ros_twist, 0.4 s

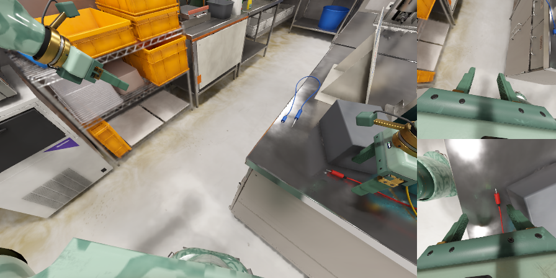R 397 -332 81, 0 2 -100, 93 -37 0, 86. L 513 326 196, 52 -30 -80, -50 -87 0, 50. Base. Camera 178 12 427, 61 10 -79, 16 -99 0

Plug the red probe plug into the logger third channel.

right_twist: {linear: {x: 0.001, y: 0.001, z: -0.080}, angular: {x: 0.00, y: 0.00, z: 0.01}}
right_gripper: {position: 0.086}
left_twist: {linear: {x: 0.000, y: 0.000, z: 0.000}, angular: {x: 0.00, y: 0.00, z: 0.00}}
left_gripper: {position: 0.050}
cmd_vel: {linear: {x: 0.000, y: 0.000}, angular: {z: 0.000}}
